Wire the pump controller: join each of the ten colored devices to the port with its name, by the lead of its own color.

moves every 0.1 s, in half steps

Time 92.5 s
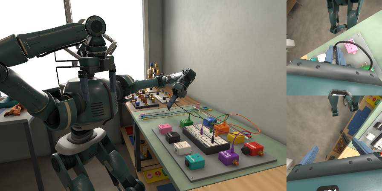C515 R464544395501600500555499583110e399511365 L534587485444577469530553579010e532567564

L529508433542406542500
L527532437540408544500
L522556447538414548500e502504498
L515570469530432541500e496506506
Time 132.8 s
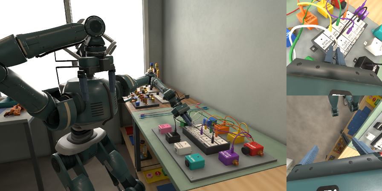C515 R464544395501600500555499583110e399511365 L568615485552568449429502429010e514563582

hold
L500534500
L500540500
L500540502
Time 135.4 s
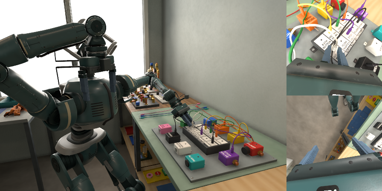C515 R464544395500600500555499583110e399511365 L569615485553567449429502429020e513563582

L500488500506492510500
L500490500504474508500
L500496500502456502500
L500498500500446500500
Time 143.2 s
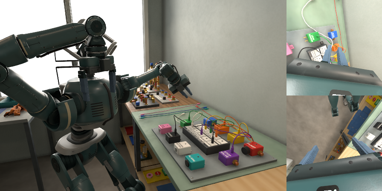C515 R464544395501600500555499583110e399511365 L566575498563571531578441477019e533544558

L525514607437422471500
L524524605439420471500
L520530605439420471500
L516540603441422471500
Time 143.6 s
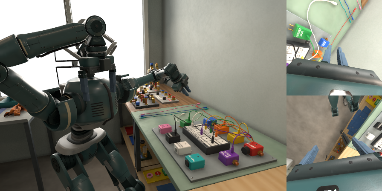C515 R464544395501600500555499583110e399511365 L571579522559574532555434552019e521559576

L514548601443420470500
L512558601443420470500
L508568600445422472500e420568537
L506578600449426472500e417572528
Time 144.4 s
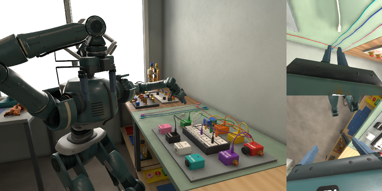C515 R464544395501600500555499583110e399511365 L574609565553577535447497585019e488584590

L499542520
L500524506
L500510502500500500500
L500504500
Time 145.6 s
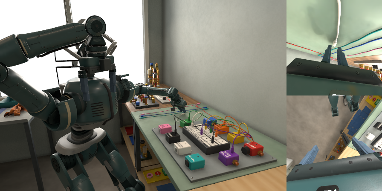C515 R465544395501600500555499583110e399511365 L574627567545579542431500573019e490586589

L500524498
L500516500e502490502
Le504486502
L500504500
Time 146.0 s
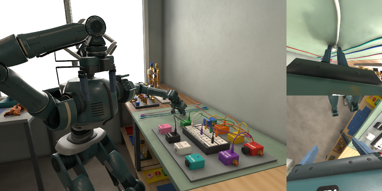C515 R464544395501600500555499583110e399511365 L574631567545579542432500573019e490584589

hold
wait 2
L500504500500500500481
hold
hold
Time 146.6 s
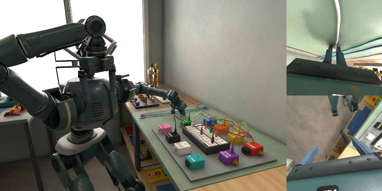C515 R464544395501600500555499583110e399511365 L574631567545578543431500573011e490583590

L500504500498500502500
hold
hold
hold
hold
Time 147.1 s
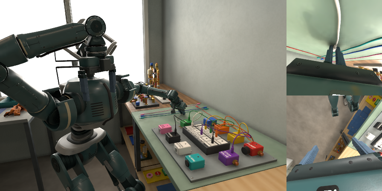C515 R464544395501600500555499583110e399511365 L574631567545579542431500573010e490584590

L500490490
L499470478500502502500
L502442460506512502500
L504420446514526505500
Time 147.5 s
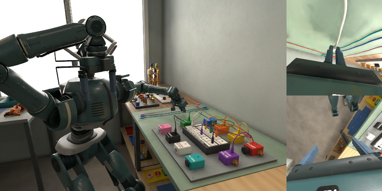C515 R464544395500600500555499583110e399511365 L574621561546578541436497577010e493582589

L513404432524542505500
L521394423534554503500
L527390419542560502500
L530394417546562500500
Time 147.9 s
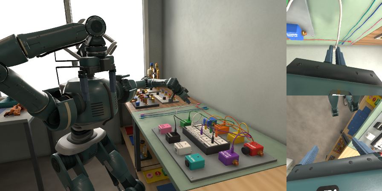C515 R464544395500600500555499583110e399511365 L578601546559570540467476591010e505573586

L528402409550562498500
L524410397552560498500
L515426387552558500500
L505442376552556500500e569436435
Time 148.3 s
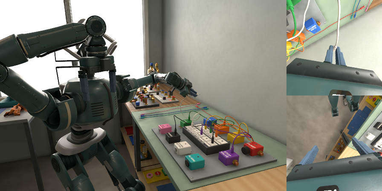C515 R464544395500600500555500583110e399511365 L583580520578554531513437577010e520561577

L494460370550552502500
L482470367552550502500
L470484367554550506500
L458490368554550508500e544434398
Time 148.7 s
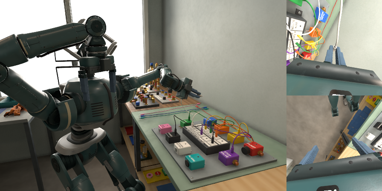C515 R465544395500600500555500583110e399511365 L578574491587546519538415535010e534547557

L447490376556550510500e532436397
L439490381562554513500e520440395
L433492389567556515500e508440398
L428490397571556517500e486422399
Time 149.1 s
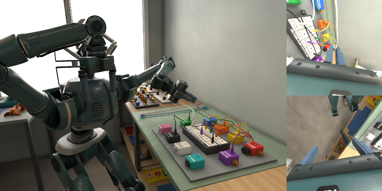C515 R464544395500600500555500583110e399511365 L566573468587548507549414482010e539533534

L432490405575556519500e474424405
L436496407577558519500e476446409
L448528414577558517500e484476409
L459562424575558515500e490498407
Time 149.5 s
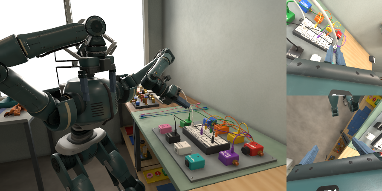C515 R464544395500600500555500583110e399511365 L551576445581558502532458415010e534520513

L476598453570554513500
L489618484560548509500
L496616500544536504500
L500592502526522501500e519548471
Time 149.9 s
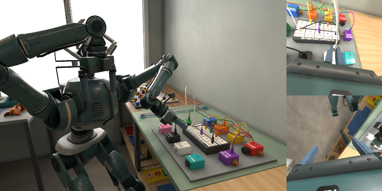C515 R465544395500600500555499583110e399511365 L549600441578562501504497400010e536528499

L500566502512512501500
L500544502
L500524500
L500510500
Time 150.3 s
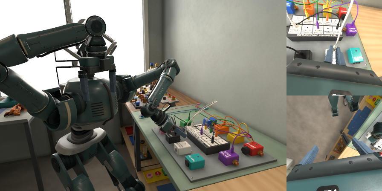C515 R464544395501600500555499583110e399511365 L549608441578562500500500400010e539534496

L500504500
hold
hold
hold
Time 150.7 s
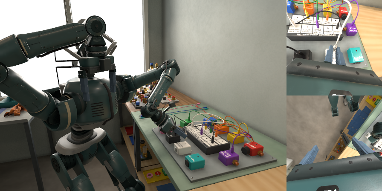C515 R464544395500600500555499583110e399511365 L549609441578562500500500400010e539534495

hold
hold
hold
hold
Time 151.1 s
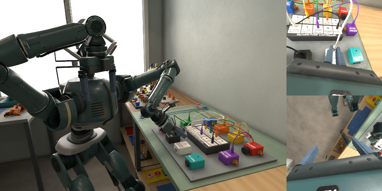C515 R464544395500600500555499583110e399511365 L549608441578562500500500400010e539534495

hold
hold
hold
L502510502
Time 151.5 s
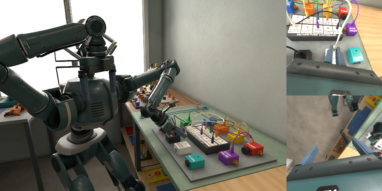C515 R464544395501600500555499583110e399511365 L549609441578562500500500400010e539534495

L502520502502500498500
L502524500
L502520500
L500518500
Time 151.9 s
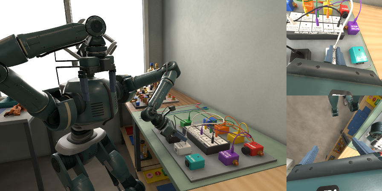C515 R464544395501600500555499583110e399511365 L549613442579561501501500400010e539537494

L498520500
L500522500
L500522500
L502528500
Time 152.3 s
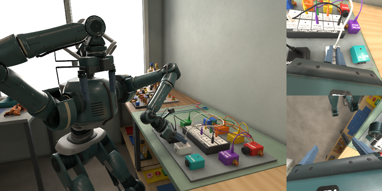C515 R464544395501600500555499583110e399511365 L549615442580560501501500400010e539539492

L502530502500500504500
L500526502
hold
hold
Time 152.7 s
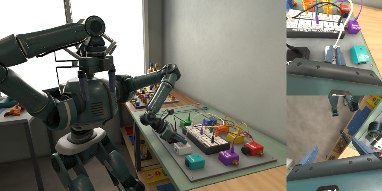C515 R464544395501600500555499583110e399511365 L549616442581559501501499400010e539540491

L500512502502500504500
L500498500500500500500
L500496500500500500500
hold
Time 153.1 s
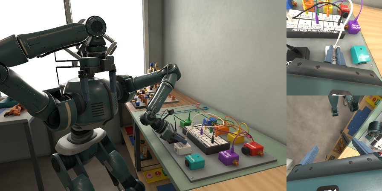C515 R465544395500600500555499583110e399512365 L549616442581559501501500400010e539540491

hold
hold
L500500500500500500500
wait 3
L500500500500500500510
L500500500500500500509
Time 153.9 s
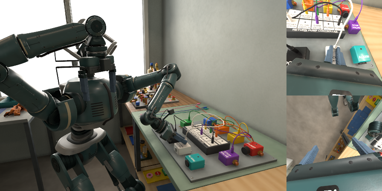C515 R464544395501600500555499583110e399511365 L549616442581559501501500400010e539540491

hold
hold
L498500500
L488488499500500498500
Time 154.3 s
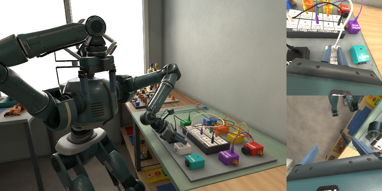C515 R464544395500600500555499583110e399511365 L549616442581559501501500400019e539540491

L476472499
L470444501496496500500
L468416503492492502500
L480390507480484501500e484440537
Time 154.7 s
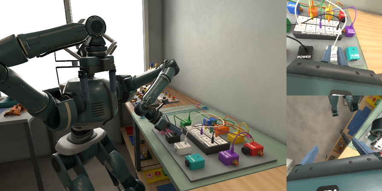C515 R464544395500600500555499583110e399511365 L543604442581559501504496400019e537533492

L495372512468474501500e472418555
L517374533460466500500e476426583
L538388558454462502500e491458612
L560430585452460502500
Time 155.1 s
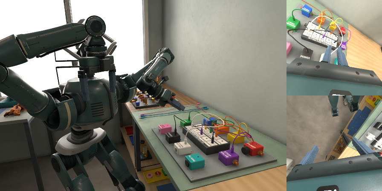C515 R464544395501600500555499583110e399512365 L548575451580560503531464412019e533519511

L576470603448456500500
L583496614446454500500
L583506616446452500500e496564642
L579508617446450498500e482570633
